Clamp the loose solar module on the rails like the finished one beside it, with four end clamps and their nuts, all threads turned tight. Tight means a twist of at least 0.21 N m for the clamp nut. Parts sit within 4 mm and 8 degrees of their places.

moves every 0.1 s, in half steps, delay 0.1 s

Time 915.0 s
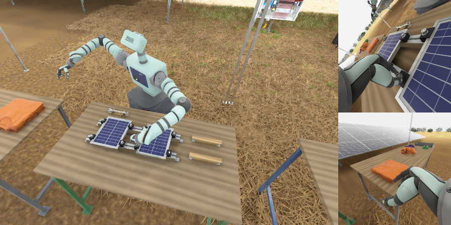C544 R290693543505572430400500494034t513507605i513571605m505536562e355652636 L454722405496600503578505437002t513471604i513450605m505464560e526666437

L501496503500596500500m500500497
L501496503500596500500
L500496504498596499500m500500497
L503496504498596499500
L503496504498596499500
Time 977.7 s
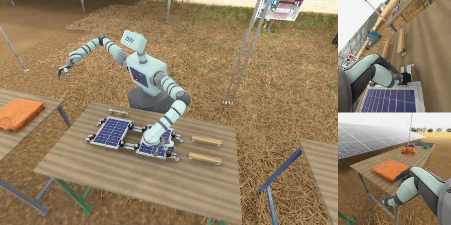C544 R290693543505572430400500494034t513507605i513571605m505536562e355652636 L506722394506600503404506474002t514472604i514452606m505462553e526654439

L503498499499596502500
L503498499500596500500
L502498501500596500500
L502498501501594503500
L502498501501576503500
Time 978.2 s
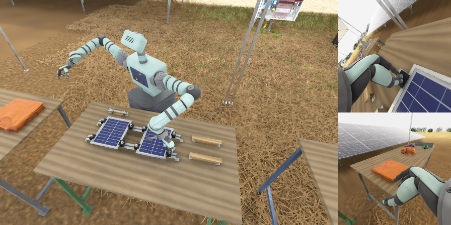C544 R290693543505572430400500494034t513507605i513571605m505536562e354652635 L507722394506600497422506562002t514472604i514452606m505462553e541650450

L502496501499554502500
L499496502500528500500
L499496502500508500500
hold
L501496503499500502500
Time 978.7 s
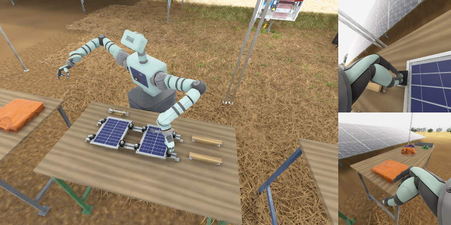C544 R290693543505572430400500494034t513507605i513571605m505536562e354652635 L507722393504600496455506589002t514472604i514452606m505462553e549648459

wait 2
Lt501489497i501512496
Lt500496499i500504499
Lt500501500i500499500
Lt500502500
L502496501t500502500i500499500
Lt500502500i500498500
Lt500505500i500493499m500500501
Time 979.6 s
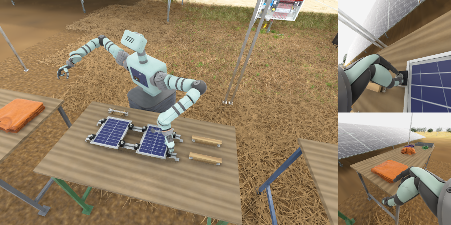C544 R290693543505572430400500494034t513507605i513571605m505536562e354652635 L506722394503600495455505589006t514474605i514449606m505463553e549648459

Li499494499m500500502
Lt499502500m500501506
Lm500500505
L502498501500498500500m500500503
L502496501500486500500m500500502
